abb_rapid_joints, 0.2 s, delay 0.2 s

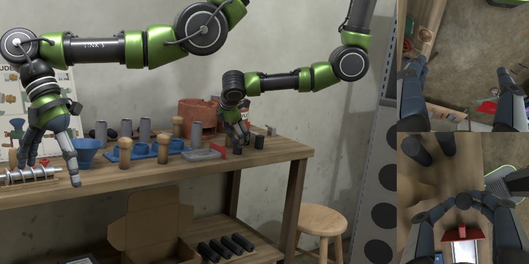R joints -28 -2 82 -45 -74 -127, 416 -166 46, -19 -36 -91, -91 41 3, 27, tips 0 -22 145, 12 22 146, -12 22 146. L joints 41 32 53 -28 -115 -46, 442 594 137, 0 0 -100, -100 0 0, 126, tips 0 75 145, 12 -74 147, -12 -74 147. Torso joints 835. Base. Camera -224 1122 457, 51 -82 -26, -84 -54 8
T_ROB_R: MoveAbsJ [-27.5,-2.4,82.2,-44.8,-74.4,-127.2], vmax, fine, tool0;
T_ROB_R: g_MoveTo 26.9;
T_ROB_R: Set_thumb [0.0,-21.9,144.8];
T_ROB_R: Set_index [11.5,21.6,146.2];
T_ROB_R: Set_middle [-11.5,22.4,146.1];
T_ROB_L: MoveAbsJ [40.8,32.2,52.8,-27.5,-114.7,-45.7], vmax, fine, tool0;
T_ROB_L: g_MoveTo 126.1;
T_ROB_L: Set_thumb [0.0,75.2,145.4];
T_ROB_L: Set_index [11.5,-74.1,146.5];
T_ROB_L: Set_middle [-11.5,-74.1,146.5];
Set_torso [835.1];
Set_base [0.0,0.0,0.0];

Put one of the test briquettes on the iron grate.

T_ROB_R: g_MoveTo 8.4;
T_ROB_R: Set_thumb [0.0,-7.1,139.3];
T_ROB_R: Set_index [11.5,8.4,142.6];
T_ROB_R: Set_middle [-11.5,10.1,142.4];
